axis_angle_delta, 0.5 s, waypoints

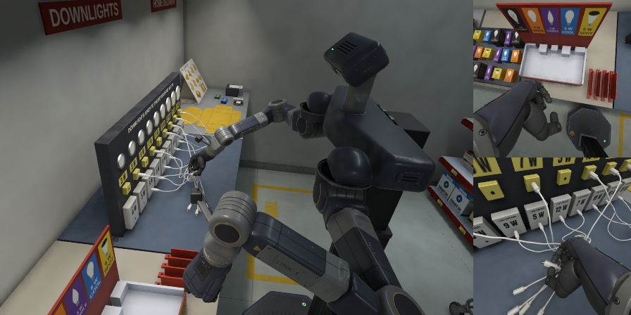R 542 -267 103, 18 48 -86, 68 -69 -24, 1, tips 17 35 106, 18 56 108, 7 46 61, -10 44 55, -22 42 50. L 355 384 301, -27 -51 -82, -69 -49 53, 11, tips 18 -29 106, 18 -66 107, 6 -44 74, -10 -40 66, -21 -39 60. Base. Camera 312 802 850, 4 -86 -50, -99 -9 8

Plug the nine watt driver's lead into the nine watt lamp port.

right position: 4.2 -5.6 3.4; rotation: 0.30 0.23 -0.92 21.3; gripper: 0.0; thumb: 0.2 1.3 -0.7; index: 0.3 -1.4 -0.8; middle: 0.0 -0.1 0.1; ring: 0.0 0.0 0.0; little: 0.0 -0.1 0.1
left position: 0.0 0.0 0.0; gripper: 1.1; thumb: 0.0 0.0 0.0; index: 0.0 0.0 0.0; middle: 0.0 0.0 0.0; ring: 0.0 -0.1 0.1; little: 0.0 0.0 0.0
